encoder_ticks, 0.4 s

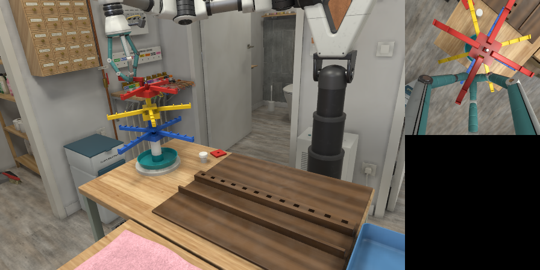R joints 77 65 -60 63 -102 107 168, 542 -533 1177, -6 4 -100, 99 12 -6, 5, tips 0 -15 199, 6 3 197, -4 4 198. Torso joints 533. Base. Camera 1140 268 1339, -71 -59 -38, -61 79 -7
2922,2786,1366,2762,887,3263,3962,5,0,-15,199,6,3,197,-4,4,198,533,0,0,2048

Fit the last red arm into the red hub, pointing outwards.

2911,2791,1372,2766,899,3245,3974,27,0,18,185,-6,-19,188,8,-20,187,533,0,0,2048
